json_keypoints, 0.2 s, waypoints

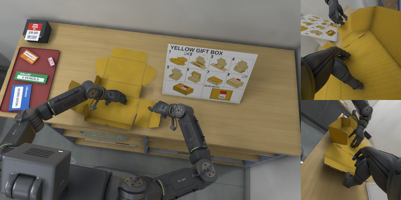R 476 -234 52, 4 15 -99, 27 95 15, 27, tips 13 13 90, 13 68 91, 5 36 62, -8 34 55, -18 33 50. L 507 -8 13, 1 -3 -100, -23 97 -3, 81, tips 13 10 103, 18 -89 104, 3 -89 105, -11 -90 102, -24 -87 86. Base. Camera 76 -266 1303, 35 6 -93, 18 -98 0
{"right": {"points": [471.2, -251.3, 170.9, 470.1, -255.9, 48.7, 482.7, -211.3, 55.9], "thumb": [13.3, 12.6, 90.0], "index": [12.9, 67.7, 91.3], "middle": [5.3, 36.5, 62.1], "ring": [-8.2, 33.6, 55.3], "little": [-18.0, 32.7, 49.8]}, "left": {"points": [506.1, -4.9, 132.9, 495.9, 40.6, 11.5, 519.1, -57.3, 14.5], "thumb": [12.7, 9.5, 102.7], "index": [17.9, -88.7, 104.4], "middle": [3.3, -89.4, 105.2], "ring": [-10.6, -90.1, 102.2], "little": [-23.8, -87.2, 86.1]}, "base": [0.0, 0.0, 0.000]}

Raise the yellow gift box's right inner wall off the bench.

{"right": {"points": [471.8, -262.7, 149.4, 470.4, -266.5, 27.2, 482.9, -222.1, 34.6], "thumb": [14.3, 12.6, 90.0], "index": [12.9, 67.9, 91.1], "middle": [5.4, 36.7, 62.2], "ring": [-8.1, 33.6, 55.7], "little": [-17.9, 32.6, 50.2]}, "left": {"points": [506.9, -6.4, 125.4, 495.4, 40.7, 4.6, 518.5, -57.2, 6.2], "thumb": [13.7, 6.0, 103.8], "index": [17.9, -88.8, 104.5], "middle": [3.1, -91.1, 106.2], "ring": [-10.6, -90.2, 102.1], "little": [-23.6, -87.6, 86.0]}, "base": [0.1, 0.0, 0.000]}
